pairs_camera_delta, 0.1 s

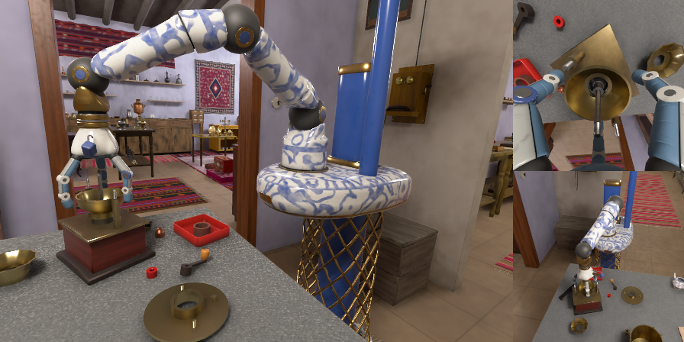R -347 54 606, -2 98 21, -99 -4 11, 110, tips 0 -63 147, 54 31 147, -54 32 147. Base. Camera 1140, 4 -98 -22

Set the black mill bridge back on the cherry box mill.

position x=+0 y=-10 z=-2 grip=+1 thumb thumb_x=+0 thumb_y=-1 thumb_z=+0 index index_x=+0 index_y=+0 index_z=+0 middle middle_x=+0 middle_y=+0 middle_z=+0 | base forward=+0 left=+0 turn_left=+0.0
